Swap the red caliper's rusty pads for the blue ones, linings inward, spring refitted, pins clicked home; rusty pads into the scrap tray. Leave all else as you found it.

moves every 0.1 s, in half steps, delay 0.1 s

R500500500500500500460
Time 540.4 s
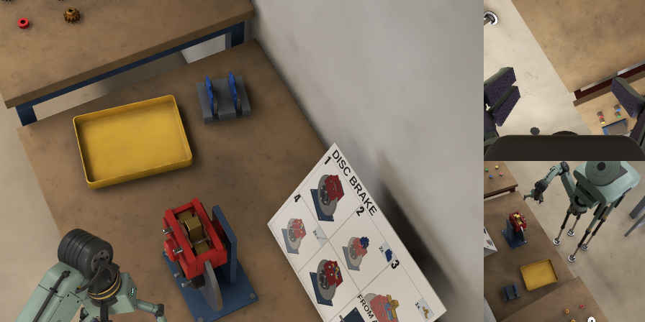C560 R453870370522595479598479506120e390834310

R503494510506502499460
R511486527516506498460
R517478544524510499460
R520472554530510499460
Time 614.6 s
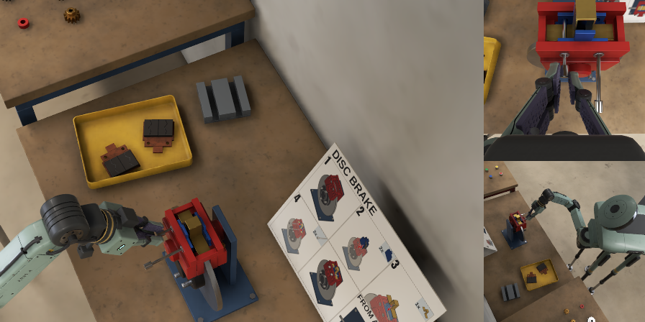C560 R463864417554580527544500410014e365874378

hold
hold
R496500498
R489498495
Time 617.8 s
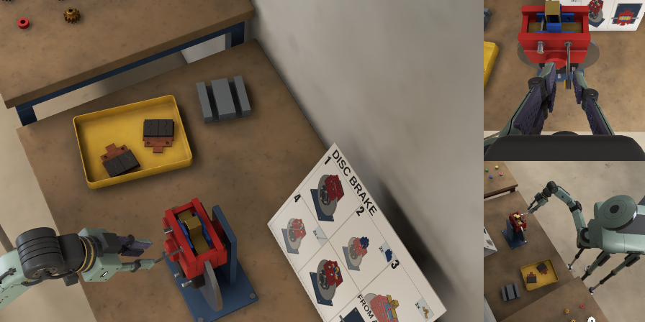C560 R457860401561573531545501411024e357880378

R491540495
R494534497
R496520498
R498508498
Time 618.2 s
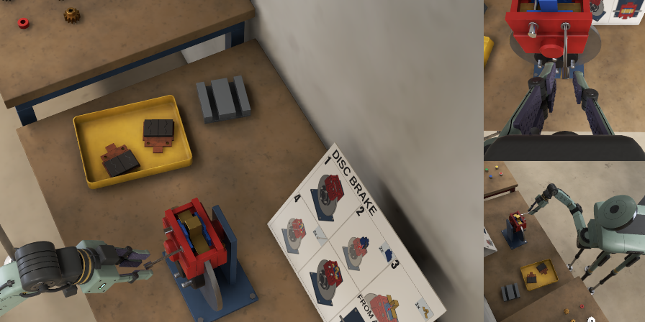C560 R456867400561573531545501411024e354886379

hold
R500502500500500500476
hold
hold
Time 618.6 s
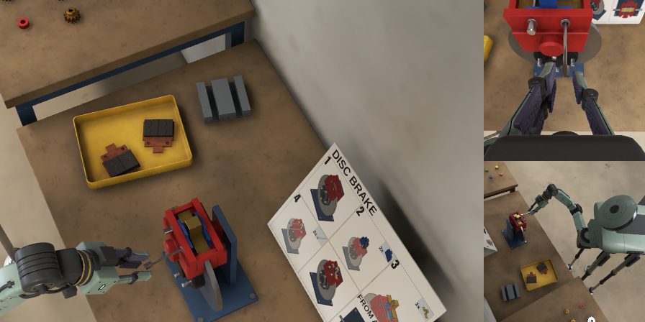C560 R456867400561573531545500411020e354887379

hold
hold
hold
hold
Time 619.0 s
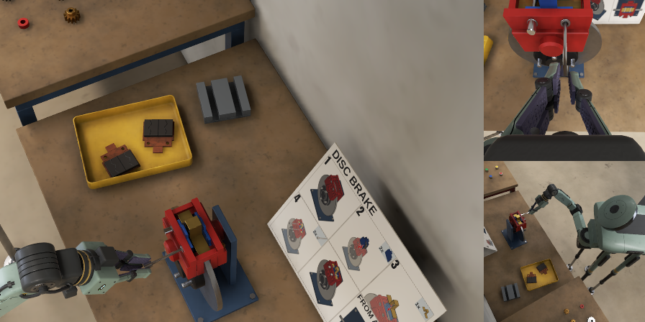C560 R456867400561573531545500411011e354887379

hold
hold
hold
R500490500495500511500
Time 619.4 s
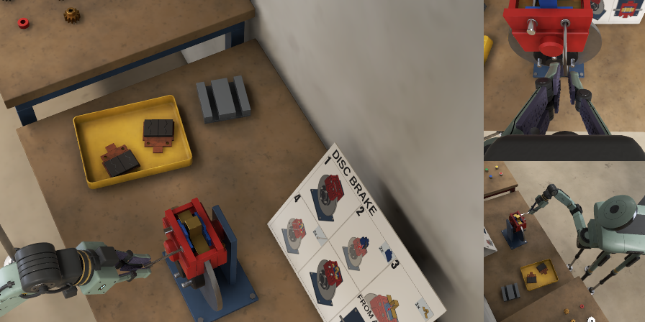C560 R456867400561573531545500411011e354887379

R502482502490500519500
R513484509492500517500
R523494511e522470497
R530500515
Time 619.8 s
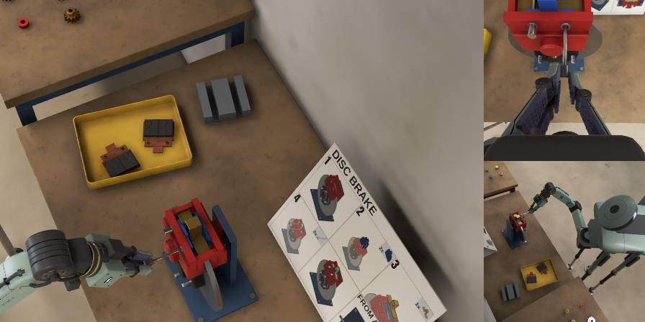C560 R457864401554580527544501410011e358878377

R530500517
R530500515
R528500515
R528500517500500498500
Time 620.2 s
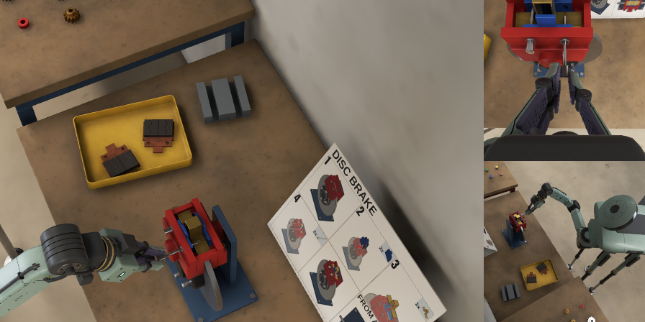C560 R463864403553580527544501410011e364875377

R530502519
R530502517
R528502515500500498510
R519502512500500498507
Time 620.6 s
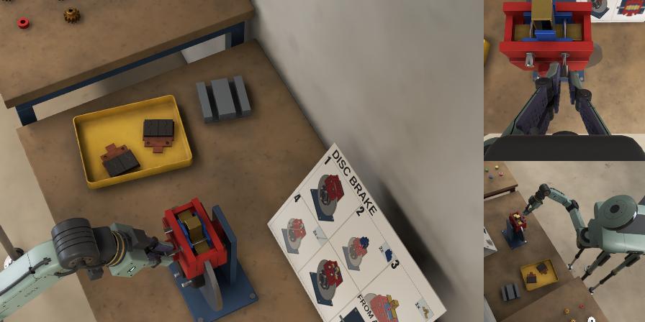C560 R467864405553580527544501410012e367874378

hold
hold
R496500498
R481506490
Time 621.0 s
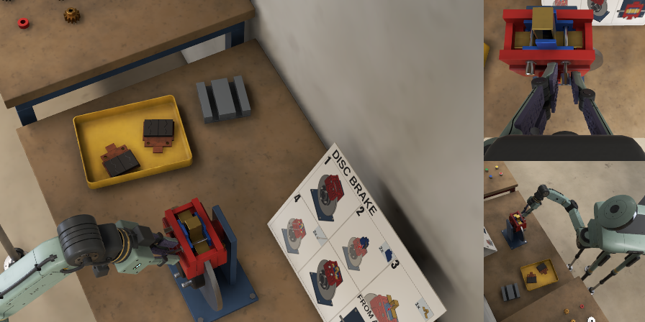C560 R469864407554580527544500410018e368874378

R463510480e463514496
R461506476e461514496
R469502479e470508497
R488500481
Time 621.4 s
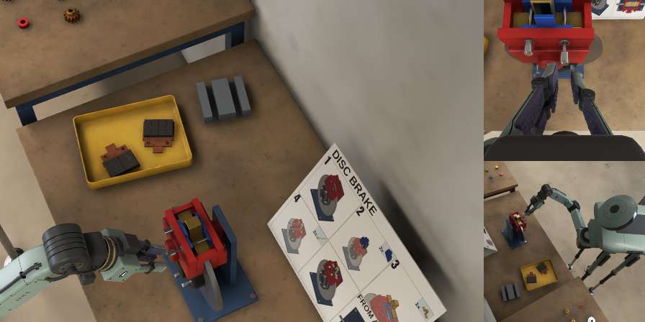C560 R462866403554580527544500410018e363877377

R502502482
R513502488
R520500498
R523498503
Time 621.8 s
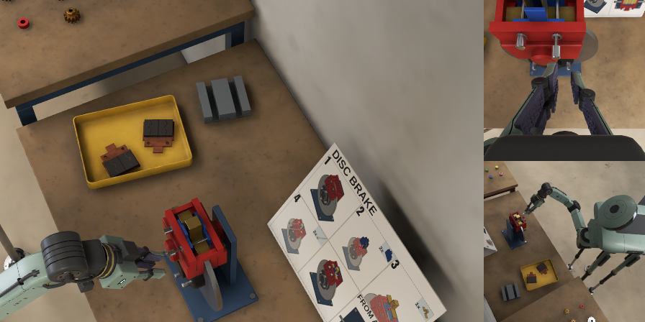C560 R464866400554580527544500410018e363876377

R525500509
R530500517
R534500518
R526502513502500498500
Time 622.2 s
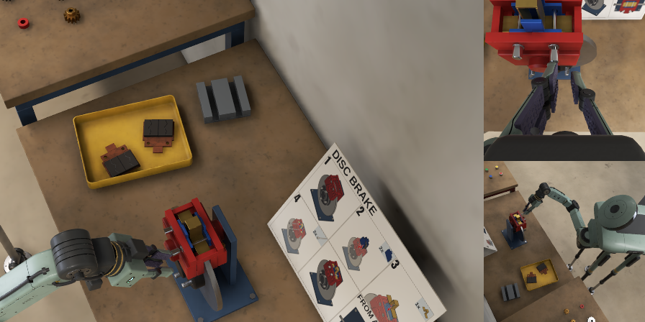C560 R467866401553581527545500410019e367875378

R515502508
R509502505
R504502504
R502500504
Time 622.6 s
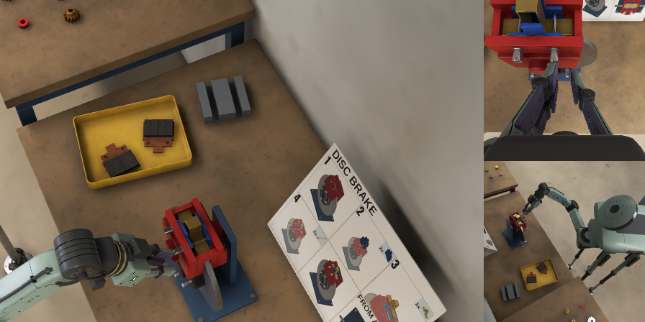C560 R467866401553580527545501411018e367876378

R504500504
hold
hold
R494484499500500498506
R483466494e485476496
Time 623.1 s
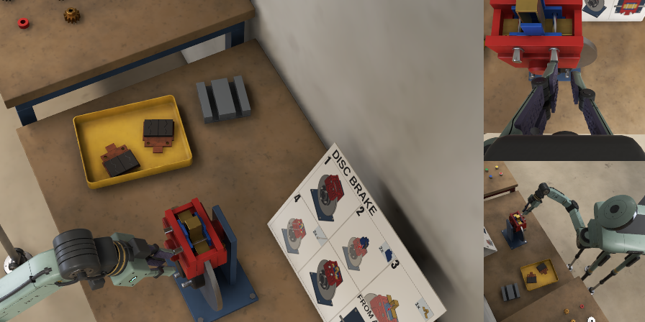C560 R467865401554580527545500411018e366875378

R473448497498502502500
R468438506498502504528
R473428523497500508500
R480430535495500513500e511412505
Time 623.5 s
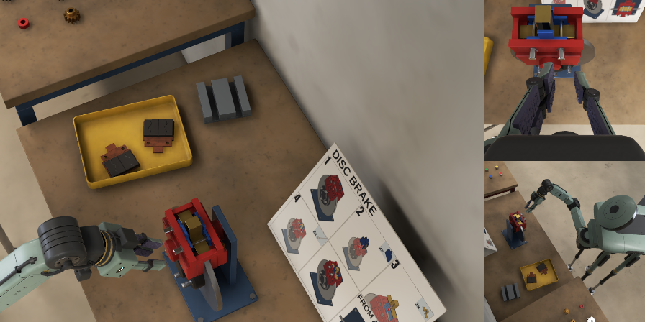C560 R461852402551582526544500410035e366865377

R488442536495500511500e497410506
R491460525495500507500e495436507
R495480513498500504500e498472504
R498494504
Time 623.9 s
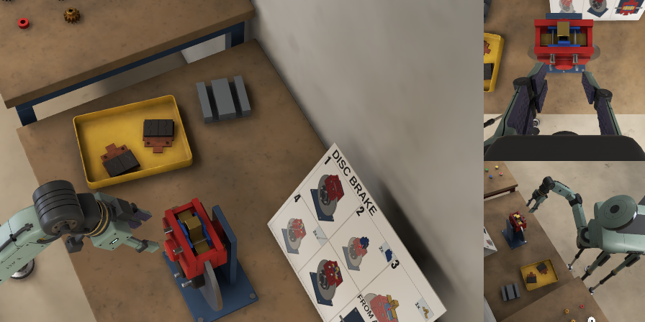C560 R459843408546586523544500410050e365851379

hold
hold
hold
hold
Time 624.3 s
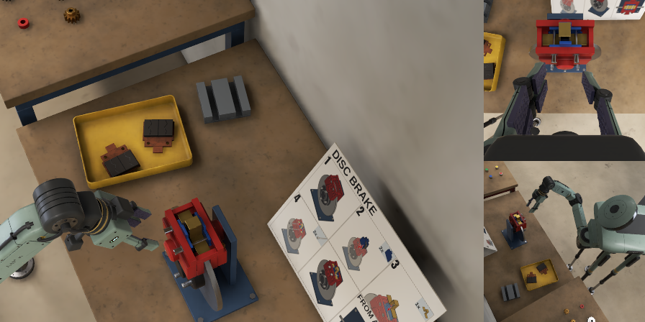C560 R459843408546586523544501410050e365851379

hold
hold
hold
hold
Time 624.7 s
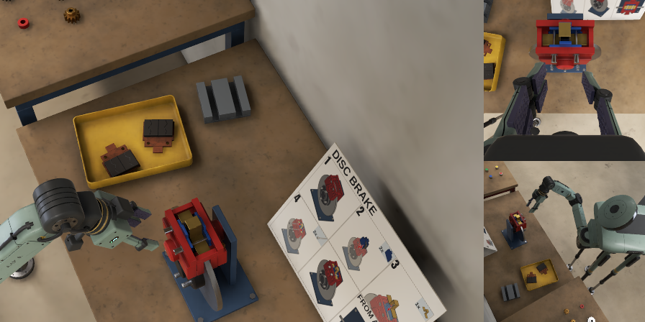C560 R459843408546586523544501410050e365851378

done
